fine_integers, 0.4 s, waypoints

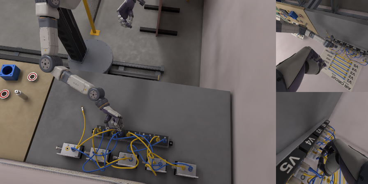R 594 -758 98, 22 -95 -24, 97 24 -9, 1, tips 18 35 106, 18 57 108, 6 46 63, -10 43 55, -22 42 50. L 539 -250 332, 54 -84 4, 72 48 50, 0, tips 12 -51 120, 19 -46 124, 3 -52 125, -13 -51 122, -28 -53 109. Base. Camera 790 -933 1184, -12 37 -92, 96 28 -1
59439,-75792,9802,11343,15664,-9978,140,1825,3502,10619,1843,5727,10765,645,4557,6260,-1015,4332,5546,-2223,4247,5018,53909,-24958,33183,10742,11139,-3779,0,1154,-5070,12045,1939,-4649,12393,274,-5192,12505,-1251,-5100,12190,-2758,-5308,10922,0,0,0

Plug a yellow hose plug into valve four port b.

59359,-76232,8802,11348,15664,-9986,0,1874,4800,9921,2095,4522,10057,649,4473,6291,-1049,4277,5601,-2166,4209,5037,53813,-24965,33177,10744,11138,-3778,53,1849,-6678,11176,1992,-3609,11909,478,-4320,12073,-1253,-5189,12189,-2750,-5305,10923,37,4,0
